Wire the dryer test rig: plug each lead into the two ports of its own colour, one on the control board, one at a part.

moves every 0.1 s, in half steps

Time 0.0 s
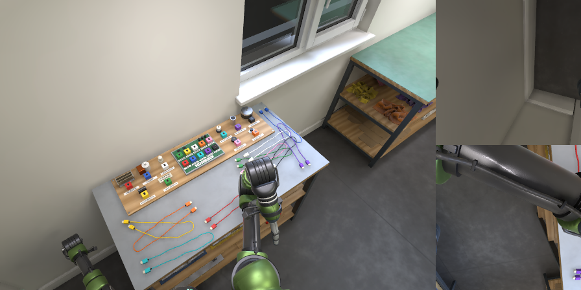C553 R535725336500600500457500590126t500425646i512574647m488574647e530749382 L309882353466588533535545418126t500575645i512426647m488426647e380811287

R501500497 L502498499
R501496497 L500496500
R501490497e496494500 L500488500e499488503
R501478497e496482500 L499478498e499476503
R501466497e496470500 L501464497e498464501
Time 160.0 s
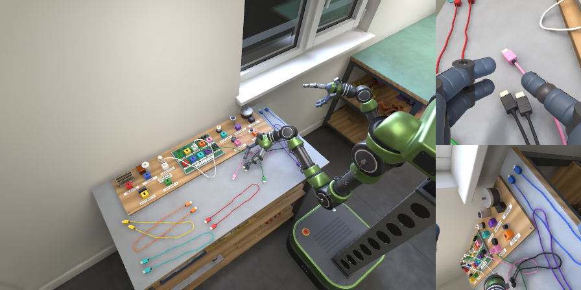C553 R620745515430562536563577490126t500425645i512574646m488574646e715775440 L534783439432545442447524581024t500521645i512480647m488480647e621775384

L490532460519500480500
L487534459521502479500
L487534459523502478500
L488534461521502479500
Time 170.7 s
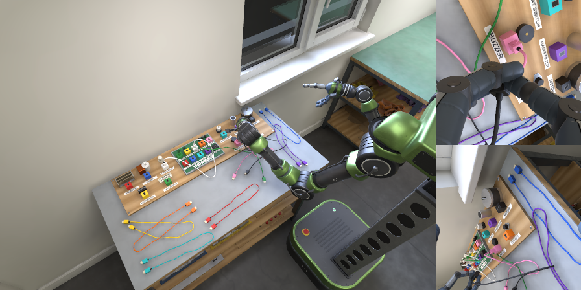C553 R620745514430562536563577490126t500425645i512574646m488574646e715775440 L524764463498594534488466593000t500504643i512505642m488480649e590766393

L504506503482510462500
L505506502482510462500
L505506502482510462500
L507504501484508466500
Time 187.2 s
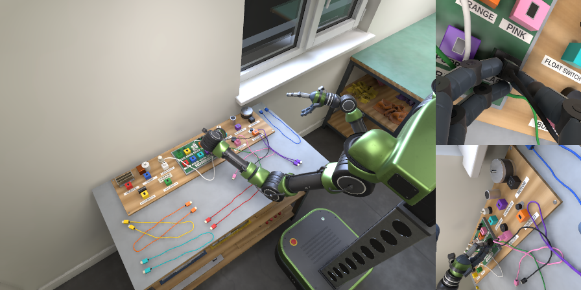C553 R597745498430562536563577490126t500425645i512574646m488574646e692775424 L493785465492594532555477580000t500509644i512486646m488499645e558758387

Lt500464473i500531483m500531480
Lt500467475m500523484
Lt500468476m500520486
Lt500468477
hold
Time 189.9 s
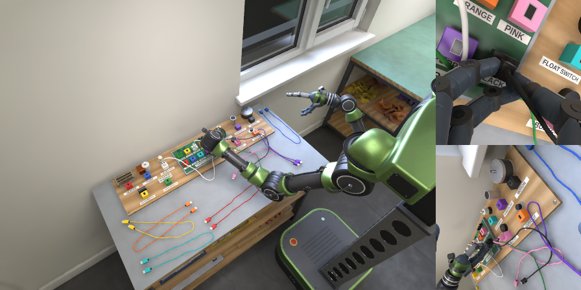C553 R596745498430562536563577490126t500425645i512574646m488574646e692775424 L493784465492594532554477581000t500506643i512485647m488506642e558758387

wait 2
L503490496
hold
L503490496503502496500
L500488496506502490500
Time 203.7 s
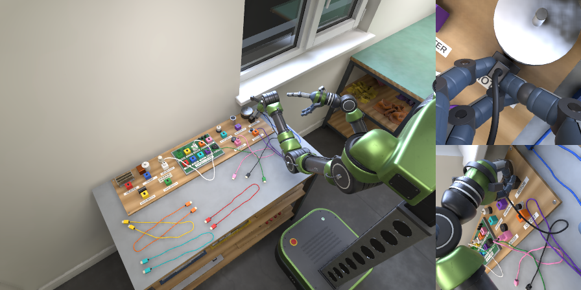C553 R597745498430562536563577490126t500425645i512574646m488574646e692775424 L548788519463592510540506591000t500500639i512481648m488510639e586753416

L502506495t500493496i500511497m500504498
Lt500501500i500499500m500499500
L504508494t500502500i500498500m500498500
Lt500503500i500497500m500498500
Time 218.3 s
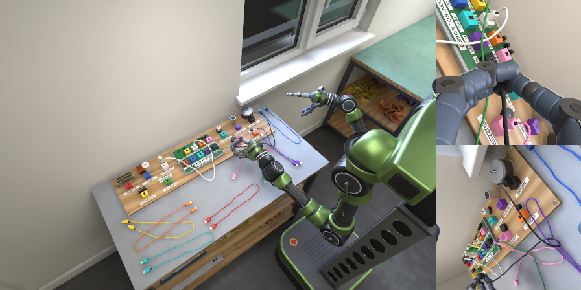C553 R597745498430562536563577490126t500425645i512574646m488574646e692775424 L514764447424538553514430570000t500507644i512501643m488482648e616774346

L454484529489522463500
L456488528487520462500t500487495i500506497m500526488
L459492526485518463500
L463494524485516463500t500488495
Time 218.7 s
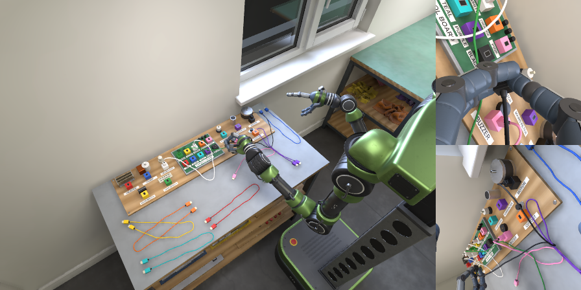C553 R597745498430562536563577490126t500425645i512574646m488574646e692775424 L507763452441557557508434574000t500507644i512501643m488482648e604775358

L467496524482516462500t500487494
L469498523482514462500
L472500524480514463500
L471502523480512463500t500483491i500508495m500529485
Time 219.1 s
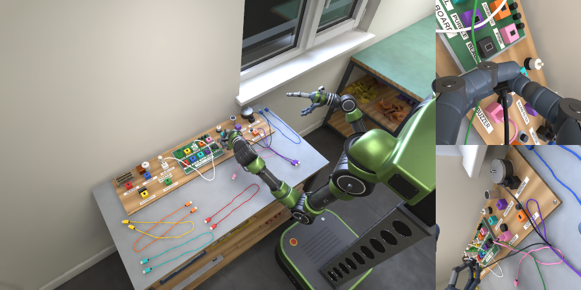C553 R597745498430562536563577490126t500425645i512574646m488574646e692775424 L502763456460574554501441581000t500507644i512501643m488482648e589774368

L473504522480512463500t500488494i500504497m500525488
L474506521478510464500t500485493i500507496m500527487
L474510521479510466500t500486493
L474512521479510466500t500487494i500505497m500526488
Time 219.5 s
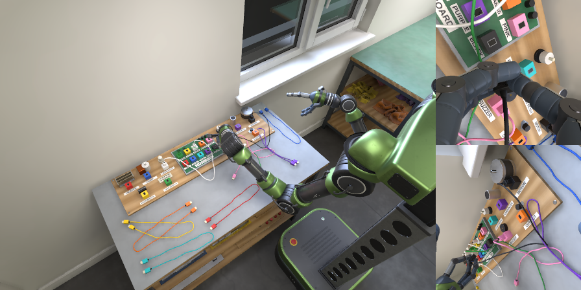C553 R597745498430562536563577490126t500425645i512574646m488574646e692775424 L497765460481586546495452587000t500507644i512502642m488483648e574768377

L474514519478510464500
L474516519477510465500
L473518517477510465500t500489495i500504498m500525488
L473522517477508466500
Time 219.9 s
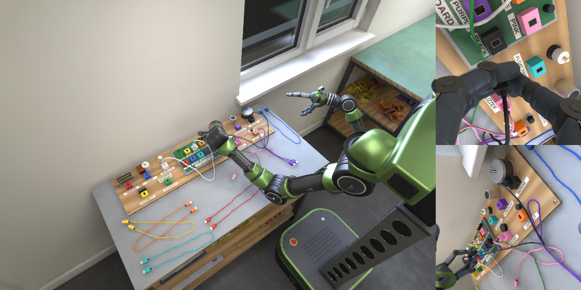C553 R597745498430562536563577490126t500425645i512574646m488574646e692775424 L493769463502594535491466593000t500507644i512501642m488483648e561761385

L473524517478508464500
L475526516478508464500t500485493i500507496m500527487
L478528515478506464500t500487494i500505497m500526488
L484530512481506465500t500483491i500508495m500529485
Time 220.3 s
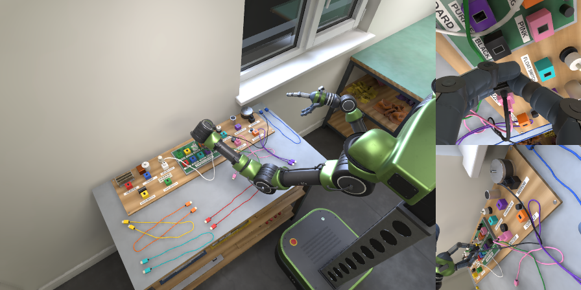C553 R597745498430562536563577490126t500425645i512574646m488574646e692775424 L489774466524594522489480597000t500507644i512502642m488483647e549750392

L488528508483506468500t500480489i500511494m500532484
L493522503485504472500t500476486i500513492m500534481
L498516501488504479500t500473483i500515490m500537478
L502510499492502484500t500478488i500511493m500534482
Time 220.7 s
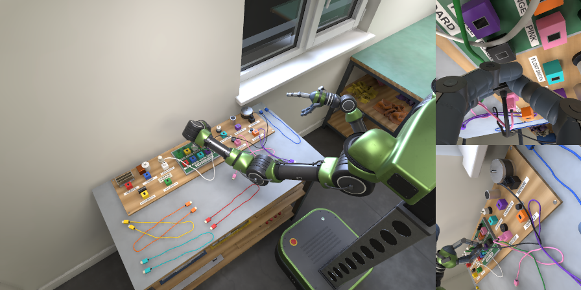C553 R596745498430562536563577490126t500425645i512574646m488574646e692775424 L488778467540591513490490599000t500506644i512504641m488483647e541740396

L502504499496502491500t500484492i500506496m500530485
L502500499t500490496i500502499m500525488
Lt500490496
Li500502499
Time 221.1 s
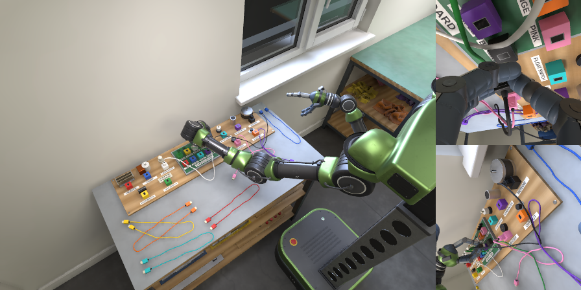C553 R597745498430562536563577490126t500425645i512574646m488574646e692775424 L488779466543590511490492599000t500508645i512502642m488483647e540737397

hold
hold
hold
hold
L504496500
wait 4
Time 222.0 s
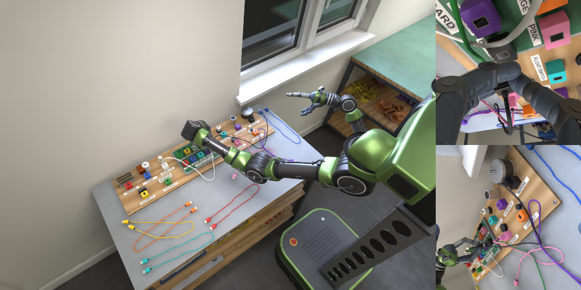C553 R597745498430562536563577490126t500425645i512574646m488574646e692775424 L488778467543590511490492599000t500508645i512502642m488483647e540737397

hold
L504502498503496501500
L504508500508494503500
L504512498511492504500
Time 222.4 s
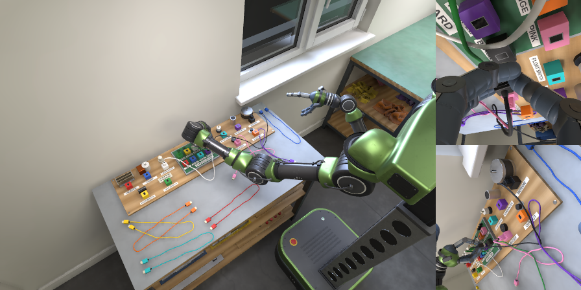C553 R597745498430562536563577490126t500425645i512574646m488574646e692775424 L488779467542590515488490599000t500508645i512502642m488483647e541739397

L504514498512492503500
L504512498508494503500
L504512498
L502510499
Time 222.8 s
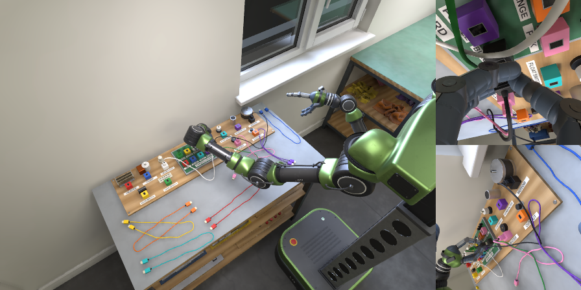C553 R597745498430562536563577490126t500425645i512574646m488574646e692775424 L489782467540590520485485598000t500508645i512502642m488483647e543743394

L502510499
L502510499
L503508501
Lt500486494i500504498m500525488
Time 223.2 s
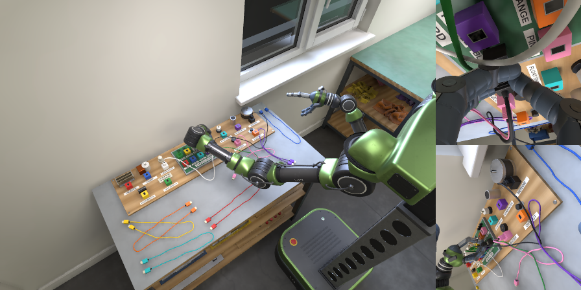C553 R597745498430562536563577490126t500425645i512574646m488574646e692775424 L488783467540590520485485598000t500508645i512502642m488483647e543743394

L504504500t500478487i500507496m500524491
Lt500474484i500510494m500527489
Lt500471481i500513492m500530486
Lt500471479i500515490m500534483
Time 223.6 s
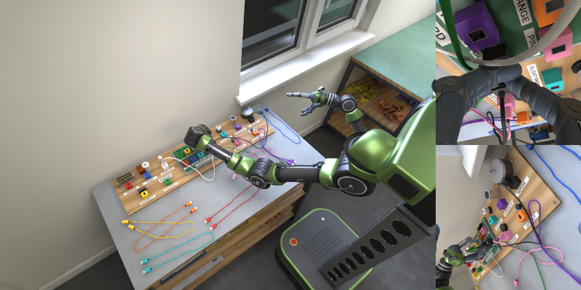C553 R597745498430562536563577490126t500425645i512574646m488574646e692775424 L489783467540590520485485598000t500505643i512503641m488481648e543743394

Lt500469476i500517488m500538480
L502506499501500497500i500517489
L500510500502500495500m500538480
L500512500496502497500t500471478i500516490
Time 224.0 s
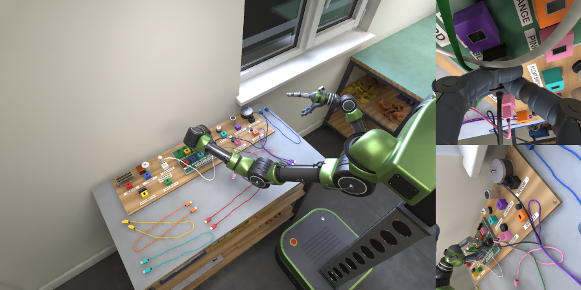C553 R597745498430562536563577490126t500425645i512574646m488574646e692775424 L488784467542589520485485598000t500503641i512504641m488481648e542742394

L504512503491502504500
L505512506485502511500
L507514506484500517500
L506514504487498515500
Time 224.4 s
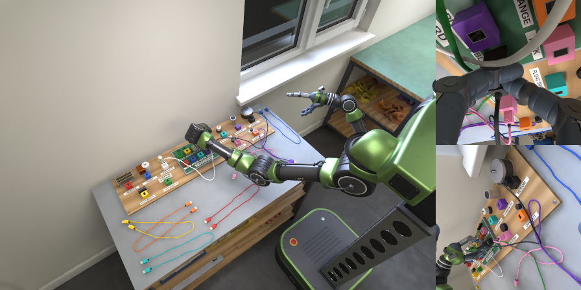C553 R597745498430562536563577490126t500425645i512574646m488574646e692775424 L489784467537592513487492599000t500502641i512504641m488480648e543741396

L505516502
L502516499503500496500
L498518496511500486500
L495518494515500480500
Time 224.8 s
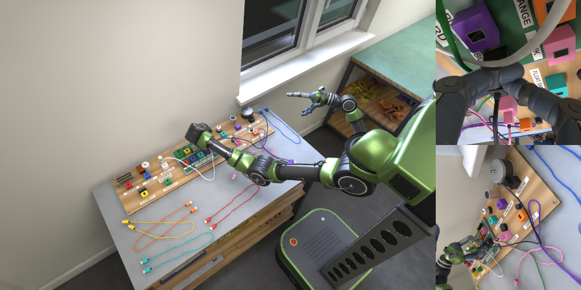C553 R597745498430562536563577490126t500425645i512574646m488574646e692775424 L489784467539591514487491599000t500502640i512505640m488480648e543741397

L495518494515498480500
L496516495511498486500
L499516498504498494500
L503514501496500506500
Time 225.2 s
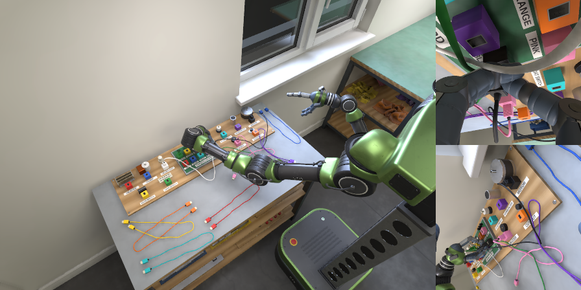C553 R597745498430562536563577490126t500425645i512574646m488574646e692775424 L488785467546587519485487598000t500502640i512505640m488480648e539738396

L508514503487500519500
L510514506482500528500
L512516506481498529500
L509516505486498522500
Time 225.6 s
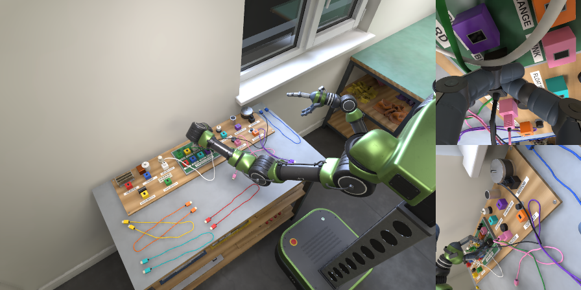C553 R597745498430562536563577490126t500425645i512574646m488574646e692775424 L489785467534594510487494599000t500501640i512505640m488479648e543742397

L505518502495498509500
L502518499503500496500
L498518496508500489500t500474481
L498518496509500487500
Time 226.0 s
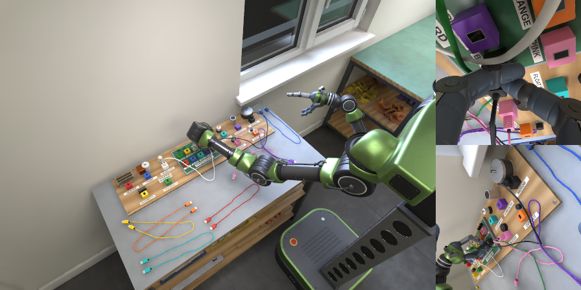C553 R597745498430562536563577490126t500425645i512574646m488574646e692775424 L489785467535593511487493599000t500501640i512506640m488479648e544742397

hold
L501516497
hold
hold
L504514498500498500500
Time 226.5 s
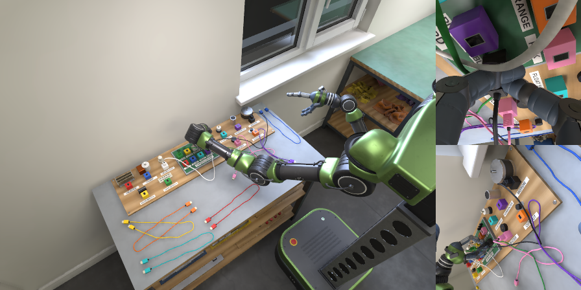C553 R597745498430562536563577490126t500425645i512574646m488574646e692775424 L489785467538592513487492599000t500502640i512506640m488479648e542741397

L501516497499498494500
L502516499497500493500
L502516499495500494500
L504516500490500502500
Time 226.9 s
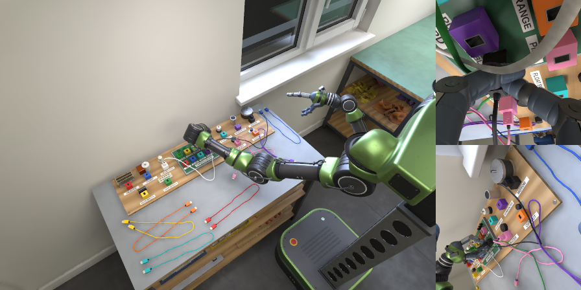C553 R597745498430562536563577490126t500425645i512574646m488574646e692775424 L488786468541590511487494599000t500502640i512506640m488479648e541738398

L507516501488498512500
L507516501487498515500
hold
L504518498497500504500
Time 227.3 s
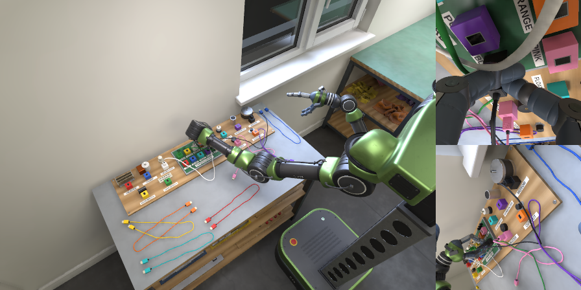C553 R597745498430562536563577490126t500425645i512574646m488574646e692775424 L489786468536593505486500599000t500502640i512506640m488479648e542739399

L503518496503500496500
L503518496505500496500
hold
hold
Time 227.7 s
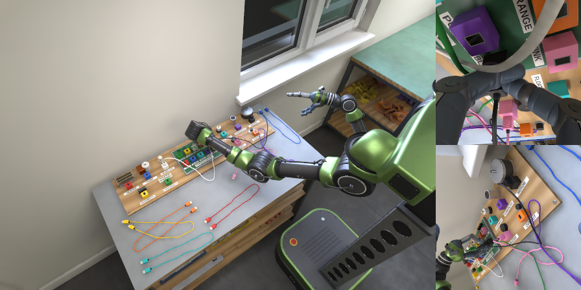C553 R597745498430562536563577490126t500425645i512574646m488574646e692775424 L489786468538592507487498599000t500502640i512506640m488479648e542738399

L503516496502498499500
hold
hold
L503510496
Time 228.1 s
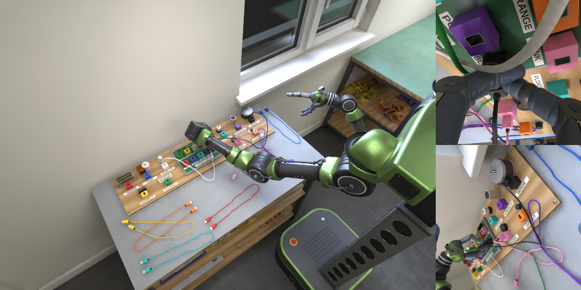C553 R597745498430562536563577490126t500425645i512574646m488574646e692775424 L489786468539592507486498599000t500502640i512506640m488479648e541738399

L503504496t500474482i500513491m500537482
Lt500483489i500505496m500531486
L503504496t500502500i500488503m500514494
Lt500517505i500476506m500502498
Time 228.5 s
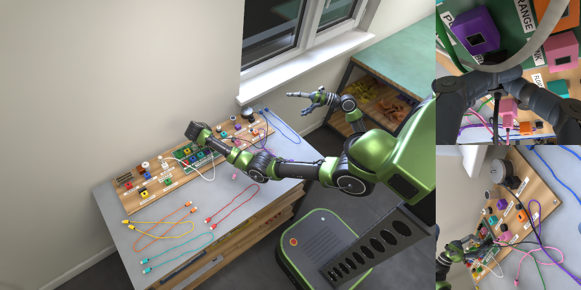C553 R597745498430562536563577490126t500425645i512574646m488574646e692775424 L489786468539592507486498599000t500504641i512502640m488480648e542739399

Lt500520505i500476506m500501498
Lt500517505
Li500482505m500501499
Lt500502500i500485505
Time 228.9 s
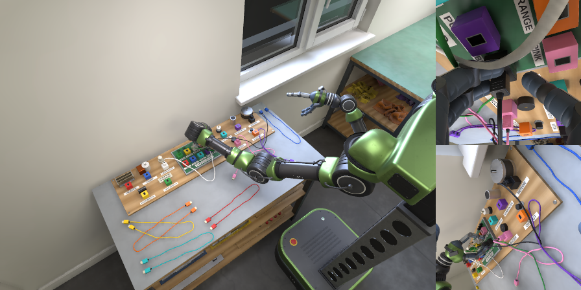C553 R597745498430562536563577490126t500425645i512574646m488574646e692775424 L488786468538592508486498599022t500522646i512486643m488478647e542739398

Li500485505
Li500486505m500503499
Li500487505
L505504496i500488504
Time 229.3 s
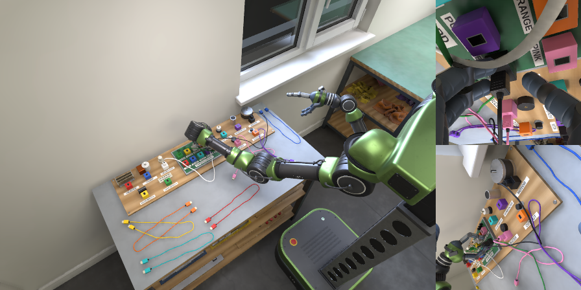C553 R597745498430562536563577490126t500425645i512574646m488574646e692775424 L488785467538592508486498599025t500521645i512481646m488478647e542739399

Li500488504m500504499
L506504495i500493502
L504498494i500500501
L504496494i500501500m500503500
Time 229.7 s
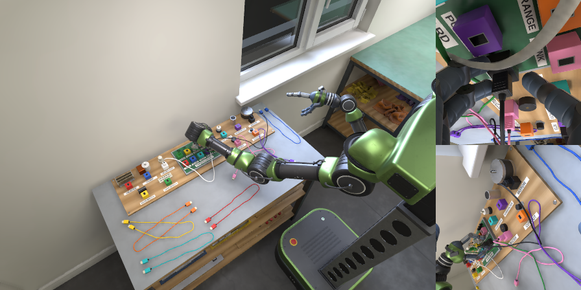C553 R597745498430562536563577490126t500425645i512574646m488574646e692775424 L489786467538592507486498599026t500521645i512476648m488481646e542740398

L504494494i500502500
L504492494i500502499m500500501
L506492495m500499500
Li500503499m500498500
